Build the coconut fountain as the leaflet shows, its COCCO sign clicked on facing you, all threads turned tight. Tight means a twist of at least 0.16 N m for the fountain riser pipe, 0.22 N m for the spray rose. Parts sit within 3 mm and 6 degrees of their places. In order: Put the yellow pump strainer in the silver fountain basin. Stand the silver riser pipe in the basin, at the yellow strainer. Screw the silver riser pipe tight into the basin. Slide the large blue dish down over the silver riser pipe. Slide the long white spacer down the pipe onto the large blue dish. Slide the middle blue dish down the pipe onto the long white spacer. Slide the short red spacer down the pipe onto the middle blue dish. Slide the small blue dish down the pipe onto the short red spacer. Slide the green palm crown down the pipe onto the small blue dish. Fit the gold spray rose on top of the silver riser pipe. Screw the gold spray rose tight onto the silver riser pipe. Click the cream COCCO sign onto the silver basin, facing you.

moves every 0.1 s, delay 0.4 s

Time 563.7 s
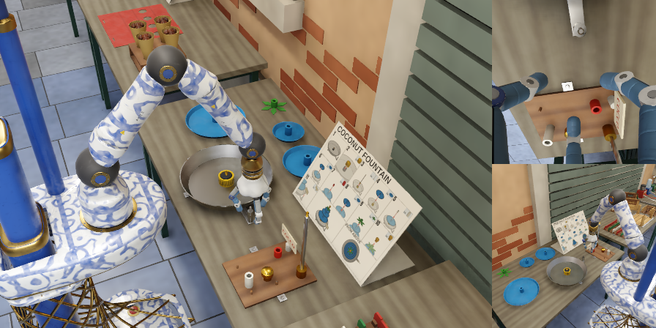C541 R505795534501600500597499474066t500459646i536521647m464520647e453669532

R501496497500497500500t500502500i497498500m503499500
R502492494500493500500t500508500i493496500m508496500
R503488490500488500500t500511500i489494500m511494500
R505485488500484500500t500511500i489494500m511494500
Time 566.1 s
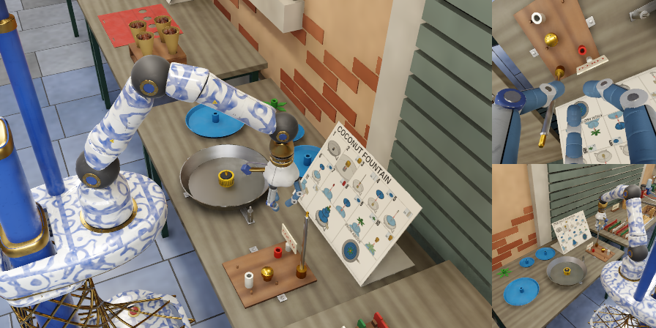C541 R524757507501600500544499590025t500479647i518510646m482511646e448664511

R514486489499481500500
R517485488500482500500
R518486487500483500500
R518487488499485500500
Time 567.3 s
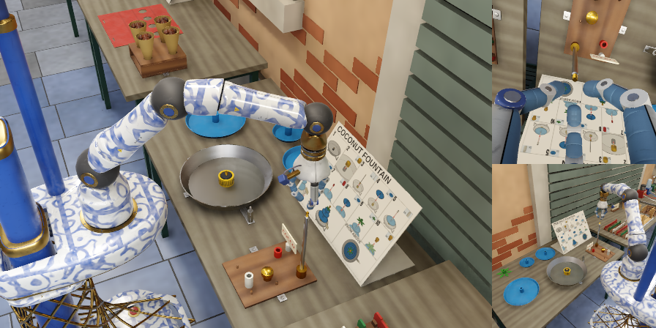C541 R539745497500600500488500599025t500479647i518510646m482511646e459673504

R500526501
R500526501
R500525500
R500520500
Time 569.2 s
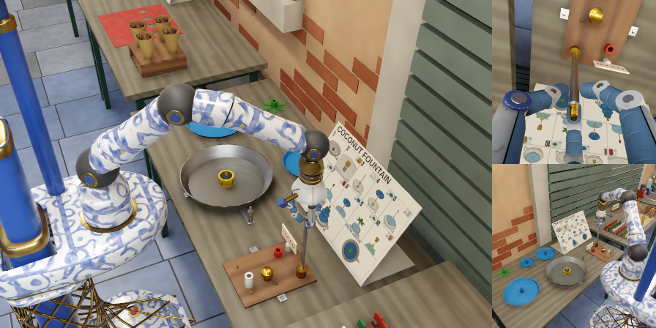C541 R539765497500600500489500599013t500486647i513508646m487507647e462676503

Rt500512493i485491490m516490489
Rt500516491i480488487m520488486
Ri481489487m519489487
R500498500
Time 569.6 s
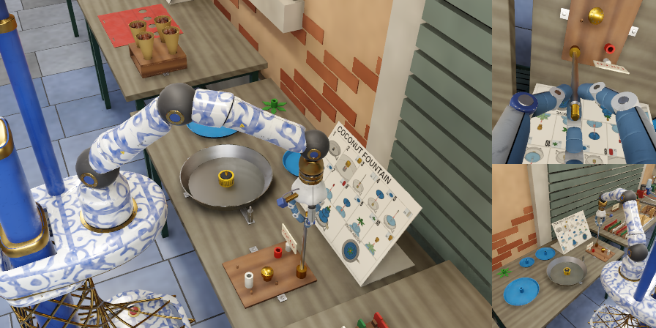C541 R539765497500600500489500599008t500489647i511507646m489506647e462676503

R500496500
R500492500
R499487500
R499480501
R498471501
R494467503500496500500
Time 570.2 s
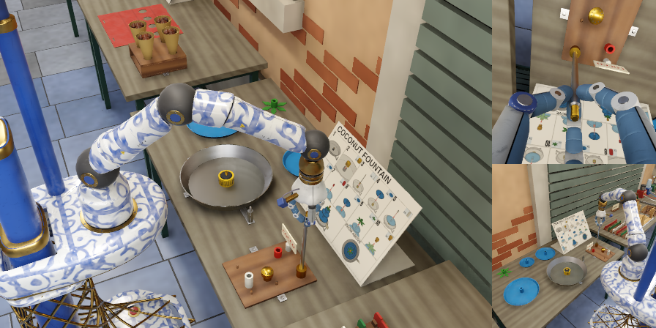C541 R539764497500600500489500599006t500490646i510506646m490506646e462676503

R487467506500490500500
R482469511500485500500
R479470515500483500500
R476473518500482501500
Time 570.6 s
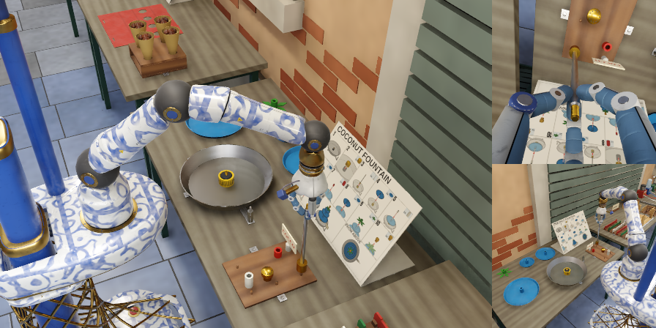C541 R539754498500600500488500599006t500490646i510506646m490506646e458673504

R475477522500482501500
R476481525500482501500
R477485526500481501500
R479489526500481501500
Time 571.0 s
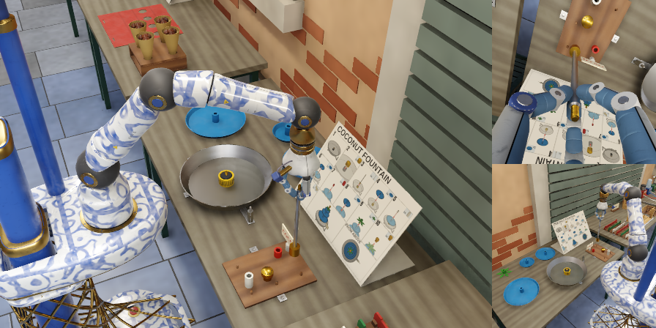C541 R531741503501600500466500594006t500490646i510506646m490506646e448665506

R480493527500482500500
R480496529500482500500
R479498531500481501500
R480501533500481501500
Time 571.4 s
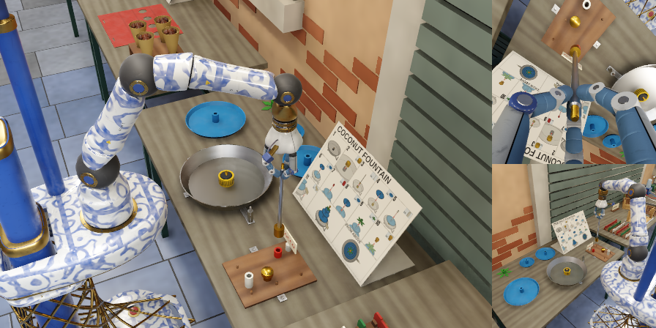C541 R519733515500600500438501578006t500490646i510506646m490506646e439659510

R480503534501482501500
R479504536501482500500
R479506538500482500500
R480507538500482500500
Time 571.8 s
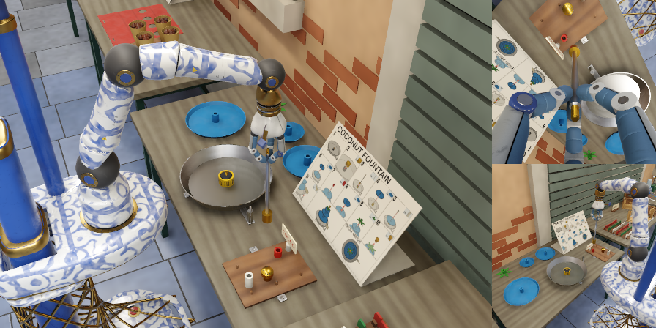C541 R512733527500600499421501561006t500490646i510506646m490506646e431656514

R481507538500482500500
R481506538500481501500
R482506538500481501500
R483507538501482500500
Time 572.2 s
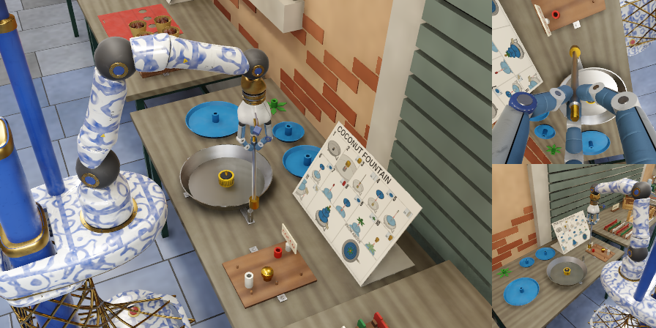C541 R502736545501600500406501534006t500490646i510506646m490506646e427654517

R483507539501482500500
R483507540501482500500
R485507541500482500500
R485506541500482500500
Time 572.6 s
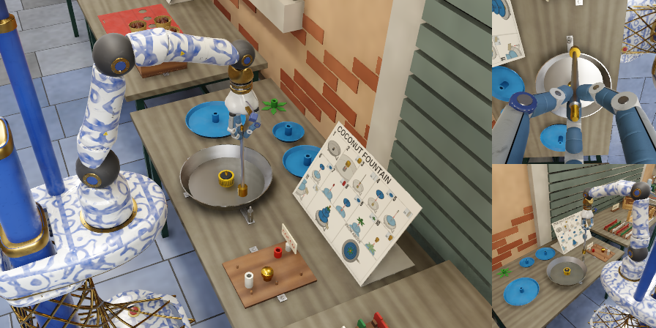C541 R494739561500600499400500506006t500490646i510506646m490506646e427654521

R486506541501483500500
R488505537501484500500
R490505532500486500500
R492504526500489500500
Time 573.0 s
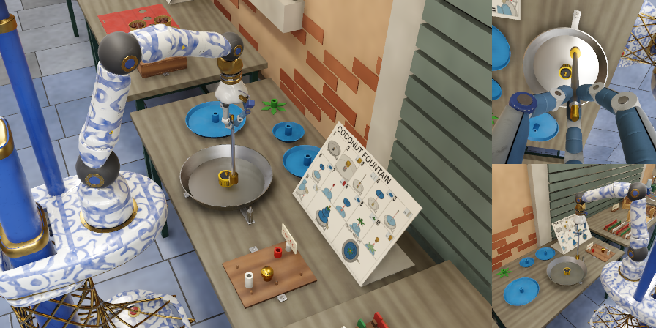C541 R488742577500600499402500482006t500490646i510506646m490506646e431656525

R494502520501492500500
R496501513501495500500
R498500507500497500500
R499499503500498500500
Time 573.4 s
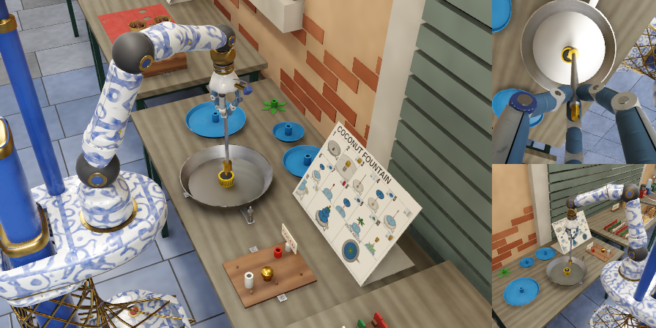C541 R482745593500600499409500459006t500490646i510506646m490506646e437659530

Ri481490488m518488488
hold
hold
hold
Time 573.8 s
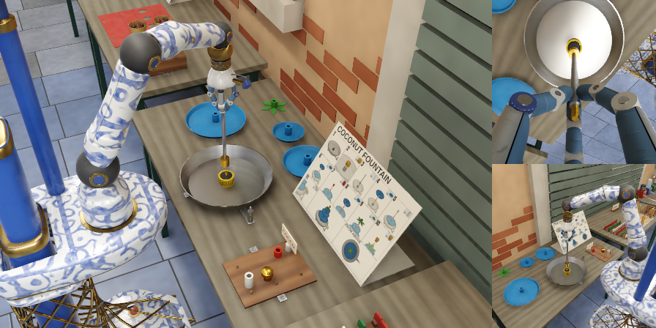C541 R481745597500600500412500453006t500490646i510506646m490506646e438660532

R501506501
R501513502
R502514503
R501511502
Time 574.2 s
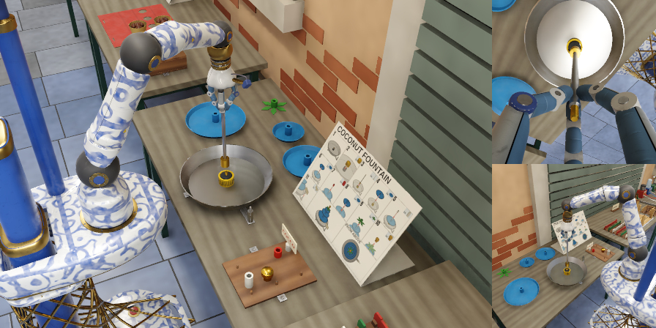C541 R481745597500600500412500453006t500490646i510506646m490505646e438660532

R500506501
hold
hold
Ri483489488m519490487
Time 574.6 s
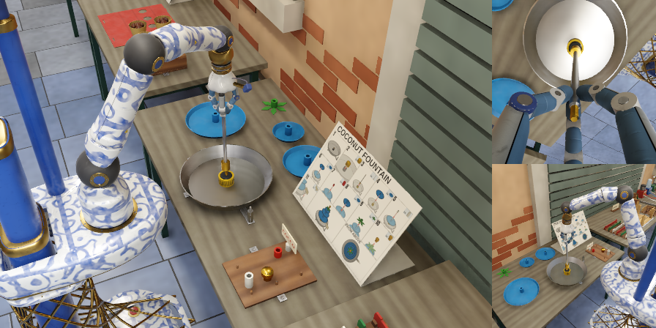C541 R482751598500600500412500453006t500490646i510506646m490505646e441661533

R500499500
R500500500
R500503500
R500505500
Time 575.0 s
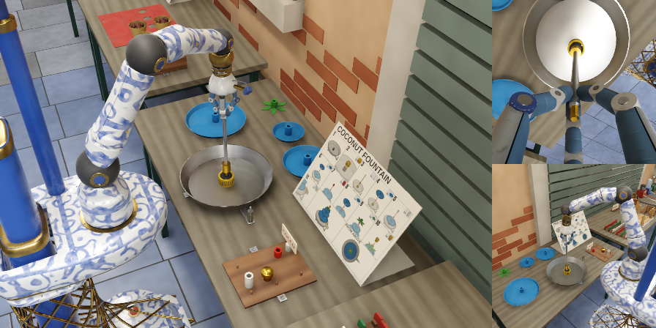C541 R482752598500600500412500453006t500490646i510506646m490505646e441662533

R500505500
R500504499
R500504499
R500504500
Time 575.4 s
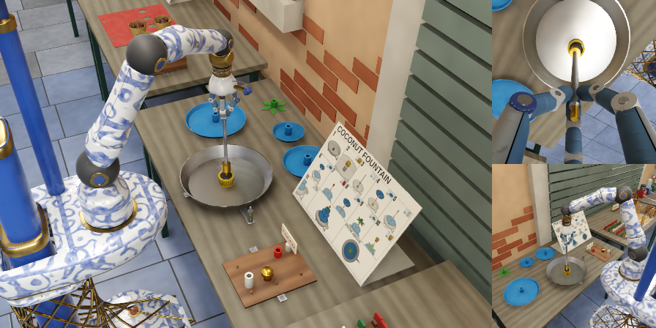C541 R482753598500600500412500453006t500490646i510506646m490505646e442662533

R500504500
R500499501i480487487m517491489
hold
hold
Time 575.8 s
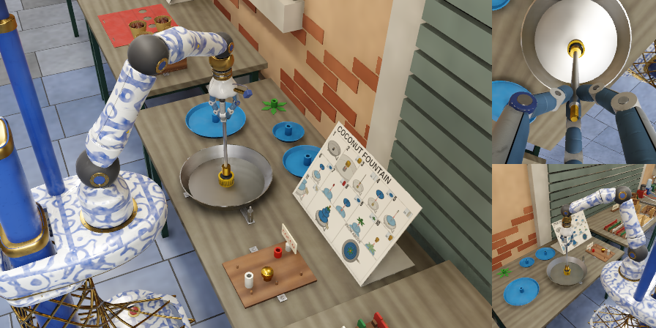C541 R482755598500600500412500453005t500491646i512507646m491505645e442662533

hold
hold
hold
R499499502501515500500
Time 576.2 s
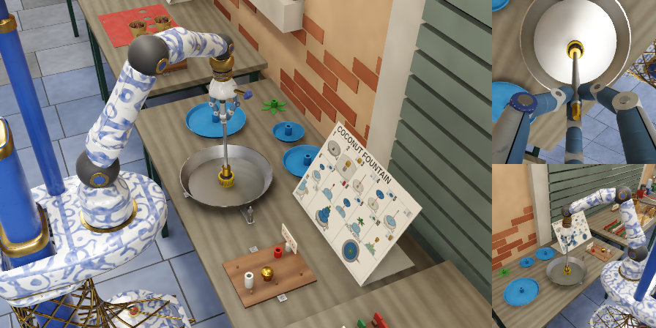C541 R482755598500600500412500453005t500491646i512507646m491505645e442662533

R499499502501532500500
R499499502501546500500
R499499501501554501500t501514492i478490486m515490490
R498499500501557501500
R498499500500558501500t501514492i475495486m511488491
R497499500500558501500
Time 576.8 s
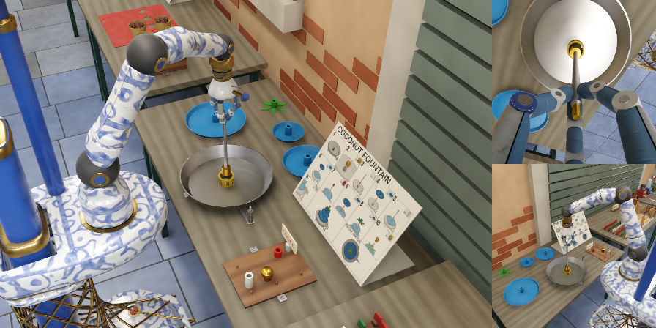C541 R482755598500600500401500483006t500491646i514504646m493506645e440662535

R497499501500558501500
R496499501501558500500t501515492i474495486
R496499502501558500500t501516491i475496486
R495499502501559501500t501516491
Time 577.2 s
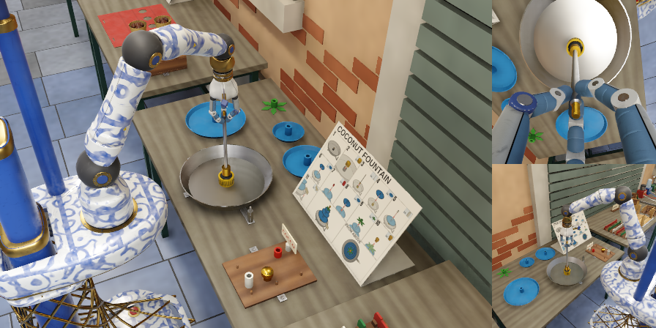C541 R482755598499600500422500563006t500490646i514502646m494506645e437661537

R496499503501559501500t501516491m515491490
R496499504501558501500t502516491i479493487m517492489
R497499504501558501500t501516491i482490488m519494489
R498499504501558501500t501516491i485489488m521495488
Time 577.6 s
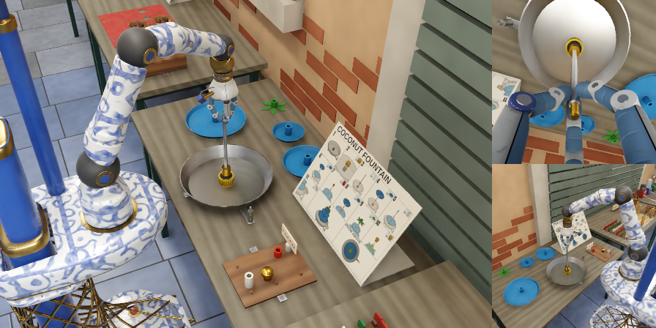C541 R482755597500600500508500600006t500489646i510505646m490504646e434660539

R498499504501558500500
R498499505501558500500t501515491i485487488m522495488
R498499505501558501500
R499499504501558501500
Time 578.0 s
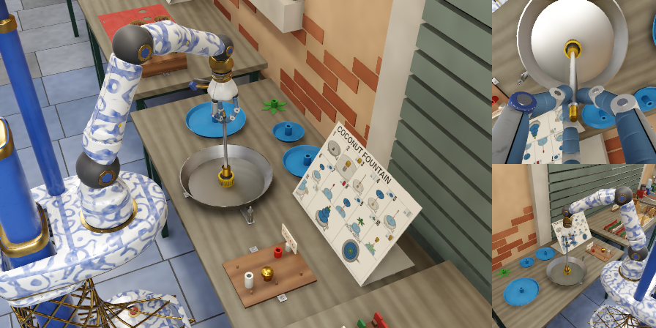C541 R481756597499600501574500567006t500490646i507508645m487502646e431660542

R499499504501558500500i485485488m523495488
R499499504501558500500
R499499504501558500500t501513493m523495488
R499499504501558500500
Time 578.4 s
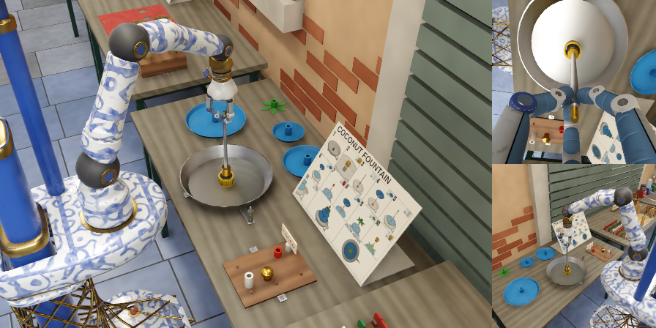C541 R481756598500600501597500477006t500491645i507508645m487503646e429660544

R500499504501558500500t501512493i484484486m522493487
R500500503501558501500
R500500503501558501500t501510494i480486485m520488486
R500499502501558500500t501510494i478489485m518485487
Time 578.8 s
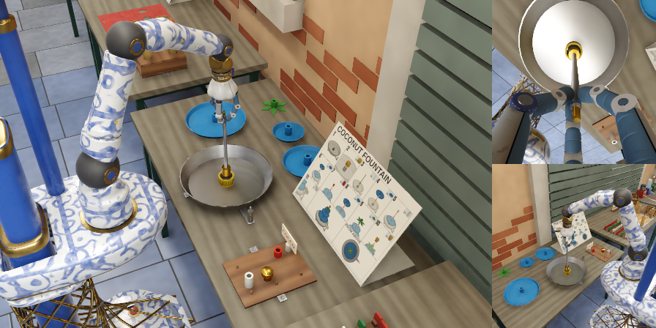C541 R481755598501600500546500411006t500493645i510508646m489507647e427660547

R501499501500556500500t501509495i476496487m515483488
R501499499500545500500t500509495i483501492m511481490e492503511
R500499499500532500500t500509494i485503494m509479490e481506523
R499499499500524500500m508478490e472511533
